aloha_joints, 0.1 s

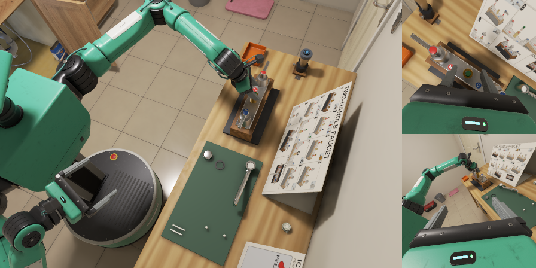R joints 62 39 -24 141 -91 71 34, 389 -53 1180, 27 90 -35, 91 -36 -23, 110. L joints 103 70 -102 98 -111 70 56, 660 515 964, 47 21 -85, 41 -91 0, 57. Torso joints 557. Base. Camera 798 -145 1937, -24 38 -90, 91 40 -7
[1.798, 1.230, -1.785, 1.712, -1.943, 1.227, 0.977, 0.52, 1.084, 0.673, -0.424, 2.469, -1.596, 1.232, 0.594, 1.00, 0.557, 0.000, 0.000, 0.000]

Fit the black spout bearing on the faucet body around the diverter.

[1.824, 1.213, -1.758, 1.736, -1.924, 1.282, 0.984, 0.52, 1.083, 0.673, -0.423, 2.469, -1.596, 1.232, 0.593, 1.00, 0.557, 0.000, 0.000, 0.000]
